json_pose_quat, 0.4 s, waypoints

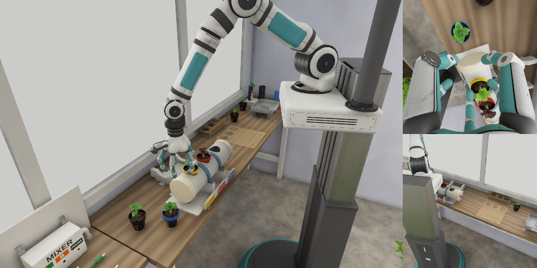R 541 224 223, 0 -1 -100, -1 -100 1, 80, tips 0 -48 147, 45 -15 146, 28 39 147, -28 39 147, -45 -14 146. Base. Camera 252 1023 785, 21 -87 -44, -97 -22 -3
{"arm": {"position": [0.541, 0.224, 0.223], "rotation": [0.003, 1.000, -0.004, -0.001], "gripper": 0.080, "thumb": [0.000, -0.048, 0.147], "index": [0.045, -0.015, 0.146], "middle": [0.028, 0.039, 0.147], "ring": [-0.028, 0.039, 0.147], "little": [-0.045, -0.014, 0.146]}, "base": [0.000, 0.000, 0.000]}

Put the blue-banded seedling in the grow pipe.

{"arm": {"position": [0.560, 0.304, 0.131], "rotation": [-0.002, 0.988, 0.155, 0.000], "index": [0.045, -0.014, 0.146], "ring": [-0.028, 0.038, 0.147], "little": [-0.045, -0.014, 0.147]}}
